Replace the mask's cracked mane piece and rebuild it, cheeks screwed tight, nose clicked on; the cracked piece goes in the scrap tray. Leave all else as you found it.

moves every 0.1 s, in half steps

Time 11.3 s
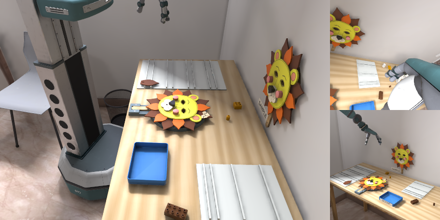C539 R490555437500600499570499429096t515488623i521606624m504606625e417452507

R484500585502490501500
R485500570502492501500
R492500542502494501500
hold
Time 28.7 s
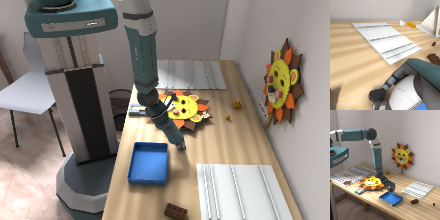C539 R515669409527593526544512411014t515526624i515565625m506545563e474531427

hold
R500504500500500500500t501511498i501493499
Rt501513497i501491498
R500500500t501515497i501490498
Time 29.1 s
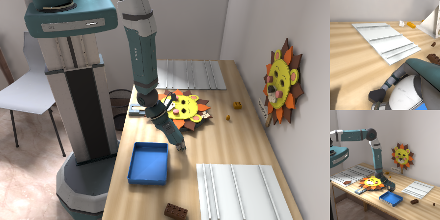C539 R515669409527593526544512411015t515525624i516564625m506545563e474531427

hold
hold
Rt502514497
R500500500
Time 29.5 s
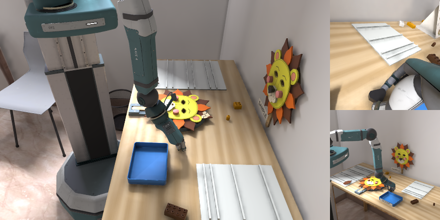C539 R515669409527593526544512411014t515526625i515565625m506545563e474531427

hold
hold
hold
R500500500
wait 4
Rt500507498i501493498
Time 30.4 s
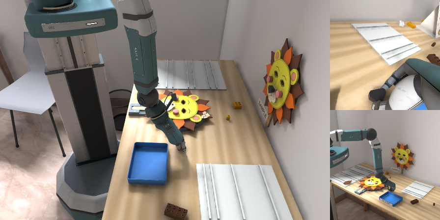C539 R515669409527593526544512411014t515527625i515566625m506545563e474531427

Rt500501500i500499500
Rt500498500i500502500
Rt500496500i500504500
Rt500492500i500510500m500500502
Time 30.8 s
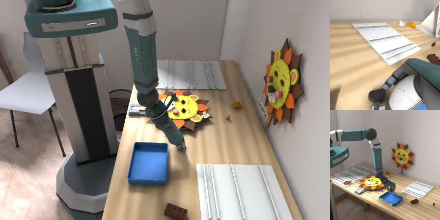C539 R515669409527593526544512411017t515524625i515567626m506545563e474531427

Rt500491500i500512500m500498506
Rt500495500i500511500m500498507
Ri500509500m500499508
hold
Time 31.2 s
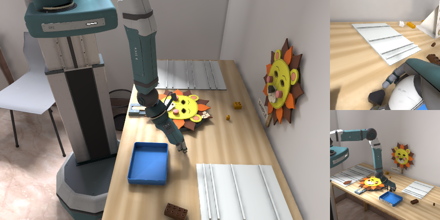C539 R515669409527593526544512411028t515517625i515577625m506543570e474531427

Rm500500504
R500498500
R499490502
R499478502i499500500
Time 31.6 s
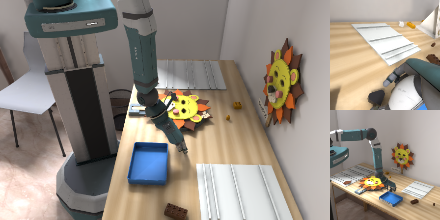C539 R515668409527593526544512411030t515517625i515581625m506543574e474530427

R499464502i500496500
R499466502
R500480500i500497500
Ri500498500
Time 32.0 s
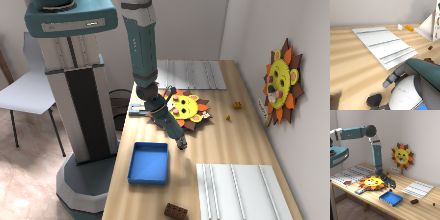C539 R515662409527593526544512411028t515517625i515577625m506543574e473524427

hold
hold
Ri500501501m500500501
Rt500494501i501508502m499501510
Rt500484501i504518501m498510531
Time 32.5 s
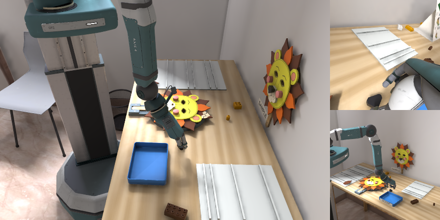C539 R515662409527593526544512411034t515514625i516582627m506543580e473524427

Rt500476499i507522499m499538546
Rt500477497i506520497m500553539
Ri505513497m502552519
Rm502531504
